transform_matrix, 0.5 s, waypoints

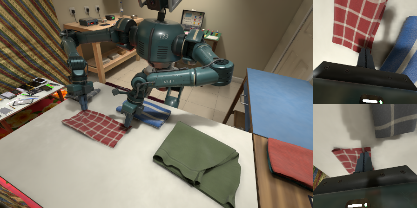R 504 -181 785, 26 17 -95, -97 4 -26, 2. L 504 66 786, 26 -17 -95, -97 -6 -25, 1. Base. Camera 889 336 1275, -73 -27 -62, -40 91 7
right matrix: 0.006 -0.966 0.258 0.504 -0.984 0.040 0.174 -0.181 -0.179 -0.255 -0.950 0.785; gripper: 0.002
left matrix: 0.016 -0.966 0.260 0.504 -0.984 -0.062 -0.168 0.066 0.179 -0.253 -0.951 0.786; gripper: 0.001
base: 0.000 0.000 0.000

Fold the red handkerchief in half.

right matrix: 0.007 -0.966 0.259 0.503 -0.984 0.040 0.174 -0.185 -0.179 -0.256 -0.950 0.785; gripper: 0.009
left matrix: 0.016 -0.966 0.260 0.500 -0.984 -0.062 -0.169 0.067 0.179 -0.253 -0.951 0.786; gripper: 0.008
